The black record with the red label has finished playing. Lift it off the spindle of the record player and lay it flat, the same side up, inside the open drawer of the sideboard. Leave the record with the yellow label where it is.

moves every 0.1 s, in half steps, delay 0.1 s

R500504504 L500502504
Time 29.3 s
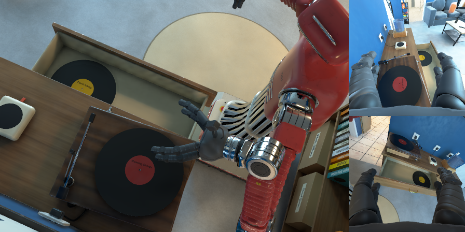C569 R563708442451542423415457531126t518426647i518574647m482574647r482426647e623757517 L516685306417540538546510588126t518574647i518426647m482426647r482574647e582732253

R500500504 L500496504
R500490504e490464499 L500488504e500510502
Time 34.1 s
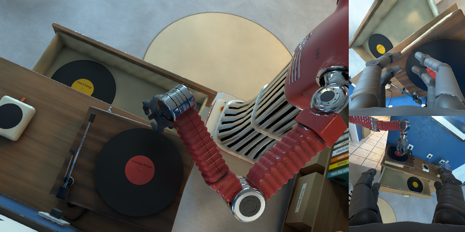C569 R563665442451542424415457530126t518426647i518574647m482574647r482426647e634707517 L508733332482597517543523413027t518523647i518481647m482481647r482520647e567711271

L519554490445554504500t500496498i500505498m500505498r500495498
L521550488445554502500t500498500i500500499m500500499r500500499
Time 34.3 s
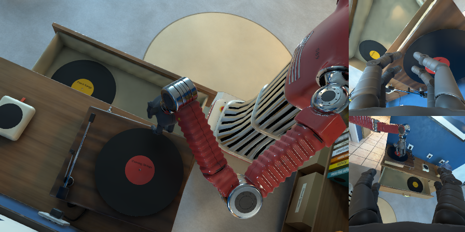C569 R563665442451542424415457530126t518426647i518574647m482574647r482426647e634707517 L509737331482598505529510405024t518521647i518481647m482481647r482519647e565712273

L523546490445556502500i500499500m500499500r500501500
L525542492448556501500r500502501
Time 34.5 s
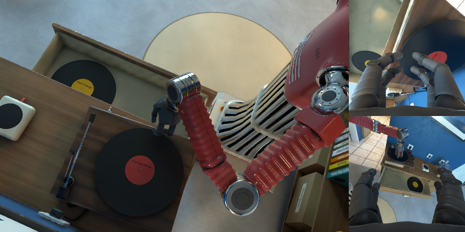C569 R563665442451542424415457530126t518426647i518574647m482574647r482426647e634707517 L512743328479597485504485401020t518519646i518483646m482483646r482517646e564712275

L529538493448556499500
L531534495450554497500e508476479
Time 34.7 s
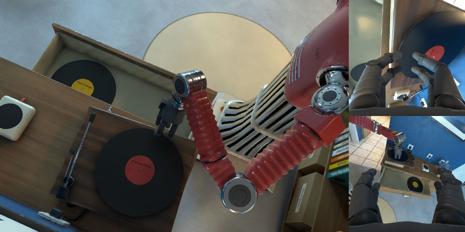C569 R563665442451542423415457530126t518426647i518574647m482574647r482426647e634707517 L515747327474592471483466407022t518519647i518482646m482482646r482519647e563713276

L530530499456548496500e505460472
L526524501464540494500e505456472
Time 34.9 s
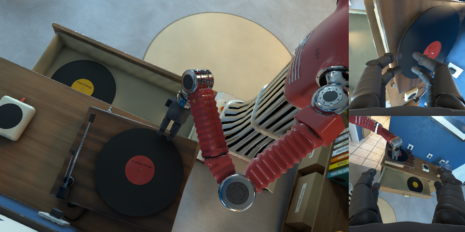C569 R563665442451542423415457530126t518426647i518574647m482574647r482426647e634707517 L518750326468586461466451420022t518519647i518481646m482481646r482519647e563712276

L522518502474532495500e506458477
L516512502482520496500e511470473
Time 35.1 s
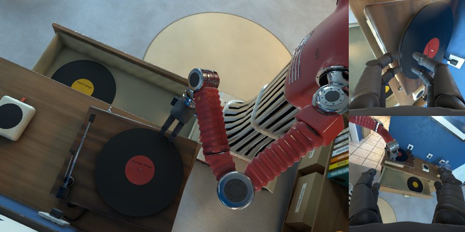C569 R563665442451542423415457530126t518426647i518574647m482574647r482426647e634707517 L521752325464582455454442432022t518519647i518481646m482481646r482519647e561709276

L506506503492510497500e512476477
hold
